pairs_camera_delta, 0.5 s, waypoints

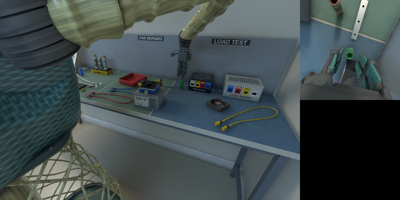R 220 -186 1006, 1 87 49, 40 -46 80, 45. Base. Camera 1318, -2 -86 -50

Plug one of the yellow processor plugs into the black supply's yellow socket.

position x=+64 y=+81 z=-171 rotation rx=-13.0 ry=-21.3 rz=-9.1 | base forward=+0 left=+0 turn_left=+0.0
